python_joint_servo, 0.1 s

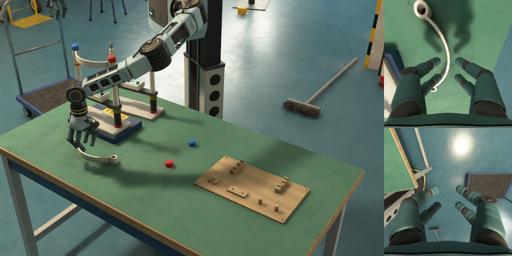R joints 115 84 -107 91 93 -97 80, 429 -500 1050, 0 0 -100, 29 -96 0, 29, tips 18 -23 131, 19 23 131, -19 23 131, -19 -22 131. L joints 73 37 -96 57 -93 68 48, 569 296 808, 0 -1 -100, 90 44 0, 26, tips 19 20 132, 19 -21 131, -19 -21 131, -19 21 131. Torso joints 728. Base. Camera 904 1786 1787, -40 -75 -52, -88 47 0
right.servo_j([2.004, 1.469, -1.872, 1.590, 1.616, -1.697, 1.396])
right.gripper.move(0.029)
right.move_thumb(0.018, -0.023, 0.131)
right.move_index(0.019, 0.023, 0.131)
right.move_middle(-0.019, 0.023, 0.131)
right.move_ring(-0.019, -0.022, 0.131)
left.servo_j([1.268, 0.640, -1.682, 1.000, -1.617, 1.193, 0.835])
left.gripper.move(0.026)
left.move_thumb(0.019, 0.020, 0.132)
left.move_index(0.019, -0.021, 0.131)
left.move_middle(-0.019, -0.021, 0.131)
left.move_ring(-0.019, 0.021, 0.131)
torso.move(0.728)
base.move(0.000, 0.000, 0.000)

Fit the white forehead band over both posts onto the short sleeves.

right.servo_j([2.004, 1.469, -1.872, 1.589, 1.616, -1.697, 1.396])
right.gripper.move(0.030)
right.move_ring(-0.019, -0.023, 0.131)
left.servo_j([1.192, 0.558, -1.685, 0.856, -1.619, 1.122, 0.782])
left.gripper.move(0.021)
left.move_thumb(0.019, 0.017, 0.131)
left.move_index(0.019, -0.017, 0.131)
left.move_middle(-0.019, -0.017, 0.131)
left.move_ring(-0.019, 0.018, 0.131)
